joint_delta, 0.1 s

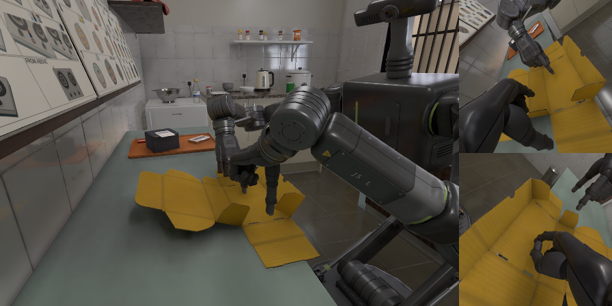R joints 80 32 -60 90 90 -82 -36, 524 -88 846, 1 -10 -99, 4 99 -10, 0, tips 33 78 94, 29 107 122, 5 40 64, -10 38 59, -22 38 55. L joints 74 33 -38 87 91 -89 -39, 552 135 918, 5 -10 -99, -14 98 -11, 60, tips 16 5 124, 15 -98 126, 6 -43 74, -10 -40 66, -22 -39 59. Torso joints 183. Base. Camera 745 562 1169, -29 -90 -33, -95 31 -1

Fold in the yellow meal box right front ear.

R501567531591507531583500t499500500i500502500m500500500r500500500l501500500 L499501500501500501500488t500489500i500508499m500500500r500500500l500500500 T501 B500500500
